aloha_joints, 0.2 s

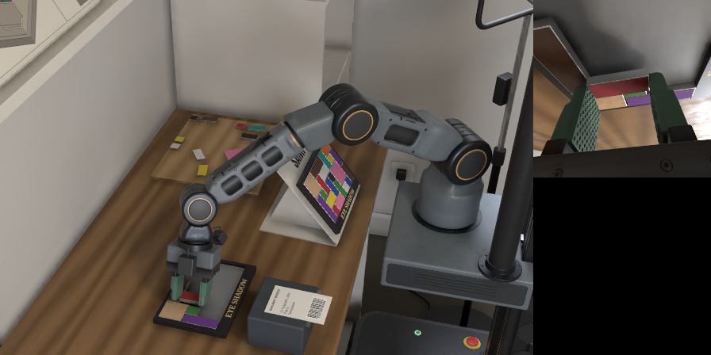R joints -36 55 65 22 50 -65, 535 411 39, 1 35 -94, -100 3 1, 46. Torso joints 415. Base. Camera 110 1479 1111, 20 -80 -57, -97 -25 1
[-0.629, 0.955, 1.135, 0.378, 0.864, -1.128, 0.49, 0.415, 0.000, 0.000, 0.000]

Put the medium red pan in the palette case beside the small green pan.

[-0.629, 0.964, 1.128, 0.379, 0.862, -1.129, 0.39, 0.415, 0.000, 0.000, 0.000]
